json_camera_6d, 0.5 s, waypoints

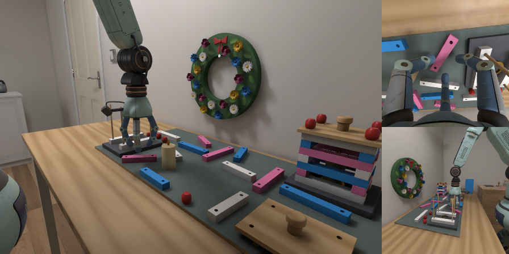R -161 53 655, -1 97 26, -14 -26 96, 47, tips 0 -31 146, 27 16 147, -27 15 146. Base. Camera 283, 1 -97 -25
{"arm": {"position": [-0.161, 0.053, 0.655], "rotation": [-0.990, 0.024, -0.138, -0.139, -0.256, 0.956], "gripper": 0.047, "thumb": [0.000, -0.031, 0.146], "index": [0.027, 0.016, 0.147], "middle": [-0.027, 0.015, 0.146]}, "base": [0.000, 0.000, 0.000]}

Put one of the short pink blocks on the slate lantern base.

{"arm": {"position": [-0.159, 0.092, 0.664], "rotation": [-0.991, 0.027, -0.128, -0.131, -0.263, 0.956], "gripper": 0.033, "thumb": [0.000, -0.023, 0.146], "index": [0.021, 0.011, 0.147], "middle": [-0.021, 0.012, 0.146]}, "base": [0.000, 0.000, 0.000]}
